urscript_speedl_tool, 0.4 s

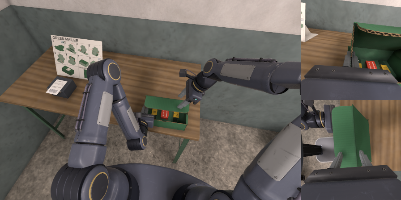R 142 564 403, -40 91 6, 17 1 99, 53. L -24 670 440, 15 23 96, 99 -1 -15, 2. Base. Head 10 54. Camera 1581, 0 81 59, 100 0 0

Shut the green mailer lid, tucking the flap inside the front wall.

speedl(in_tool([-0.035, 0.045, 0.066, -0.29, 0.00, -0.15]), a=5) # right
rq_move(215) # right
speedl(in_tool([0.000, 0.000, 0.001, 0.00, 0.00, 0.00]), a=5) # left
rq_move(255) # left
set_base([0.000, 0.000, 0.000])
set_head([0.00, 0.00])
